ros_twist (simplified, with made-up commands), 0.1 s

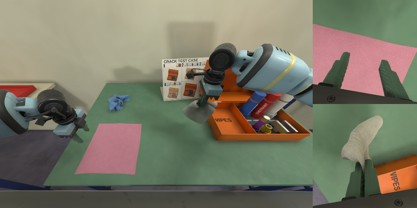R 495 -209 217, 1 1 -100, 99 -10 1, 3. L 399 344 104, 0 0 -100, 100 -1 0, 49. Base. Head 0 44. Camera 148 0 549, 72 0 -70, 0 -100 0

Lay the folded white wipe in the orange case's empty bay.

right_twist: {linear: {x: 0.067, y: -0.137, z: 0.021}, angular: {x: 0.00, y: 0.02, z: 0.09}}
right_gripper: {position: 0.001}
left_twist: {linear: {x: 0.000, y: 0.000, z: 0.000}, angular: {x: 0.00, y: 0.00, z: 0.00}}
left_gripper: {position: 0.049}
cmd_vel: {linear: {x: 0.000, y: 0.000}, angular: {z: 0.00}}
head: {pan: 0.00, tilt: 0.00}
